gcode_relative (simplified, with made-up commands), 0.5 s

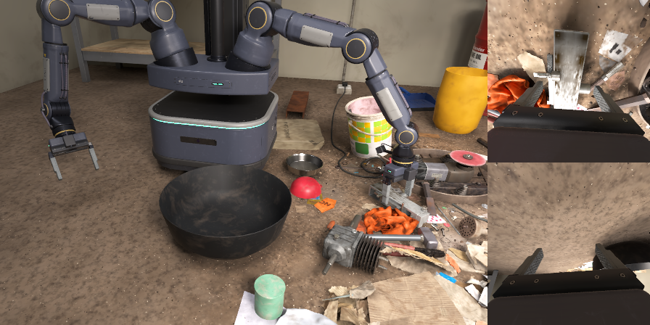R 481 -329 132, 41 49 -77, -76 65 0, 104. L 234 708 45, 6 5 -100, -66 75 0, 101. Camera 1341 425 695, -86 -20 -46, -23 97 1

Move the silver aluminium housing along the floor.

T1 G91 G1 X0.5 Y0.3 Z-0.1 A-0.1 B0.0 C0.1 S104.0
T2 G91 G1 X0.8 Y0.9 Z-14.1 A-0.1 B0.1 C0.0 S61.0
